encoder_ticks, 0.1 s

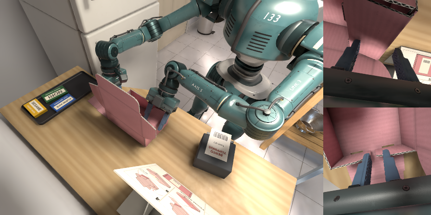R joints 57 25 -46 70 61 -94 99, 576 -171 71, 6 22 -97, 93 34 13, 22. L joints 73 11 -91 93 39 -95 102, 515 15 83, 54 20 -81, -35 94 0, 59. Torso joints 467. Base. Camera 728 333 647, -39 -50 -78, -83 56 6
2698,2330,1523,2845,2742,979,3180,22,2882,2170,1017,3102,2490,967,3211,59,467,0,0,2048

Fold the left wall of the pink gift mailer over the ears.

2695,2327,1518,2832,2740,982,3174,23,2862,2161,1001,3078,2464,991,3212,47,466,0,0,2048
